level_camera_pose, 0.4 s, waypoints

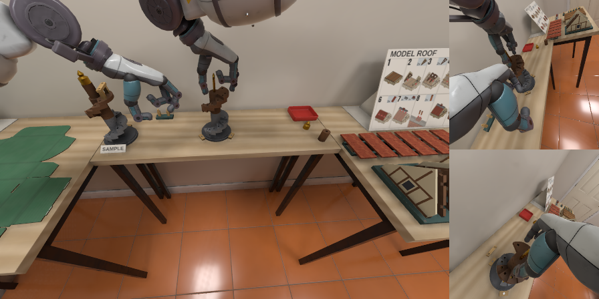R -17 240 505, -3 99 11, 97 1 24, 48, tips 21 10 154, 21 102 155, 9 55 91. L -188 268 384, 10 99 -12, -79 0 -62, 26, tips 24 -26 133, 25 -91 136, 9 -54 93. Base. Camera 432, 0 73 68, 100 0 0
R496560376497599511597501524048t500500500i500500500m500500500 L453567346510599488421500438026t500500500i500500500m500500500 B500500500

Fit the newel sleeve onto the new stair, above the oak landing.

R508558368496599511594501533027t500516500i500488500m500500502 Lt500501500m500500499
